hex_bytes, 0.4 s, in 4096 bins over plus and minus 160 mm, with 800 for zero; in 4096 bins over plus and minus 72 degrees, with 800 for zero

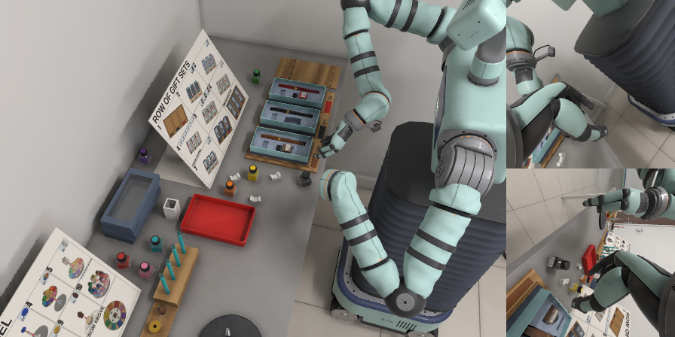R 192 1021 858, -62 74 27, -40 0 -91, 31, tips 13 10 104, 13 69 105, 5 36 62. L 243 1049 700, -4 100 2, -45 0 -89, 23, tips 13 -15 104, 13 -64 106, 6 -37 62. Base. Camera 1142, 0 79 61, 100 0 0

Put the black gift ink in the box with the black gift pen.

8EA8F39116807656879DD800800800800800800800800800800800800800800800B7A800800800800800800800800800800800800
